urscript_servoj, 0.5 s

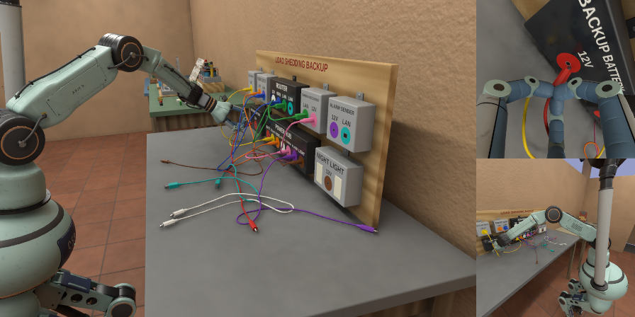R joints -41 49 69 96 -41 -14, 652 391 73, 81 -8 -58, 20 -89 40, 1, tips 0 -10 133, 5 2 130, -8 6 134. Torso joints 171. Base. Camera 319 -869 424, 22 91 -35, 97 -25 -4
servoj([-0.7110, 0.8475, 1.2013, 1.6839, -0.7185, -0.2457])
rq_move(253)
set_thumb([0.000, -0.010, 0.133])
set_index([0.005, 0.002, 0.130])
set_middle([-0.008, 0.006, 0.134])
set_torso([0.171])
set_base([0.000, 0.000, 0.0000])

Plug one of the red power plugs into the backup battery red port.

servoj([-0.7000, 0.8337, 1.2054, 1.7333, -0.6801, -0.2509])
rq_move(255)
set_thumb([0.000, -0.004, 0.129])
set_index([0.000, 0.000, 0.127])
set_middle([0.001, 0.000, 0.127])
set_base([0.000, 0.000, -0.0001])
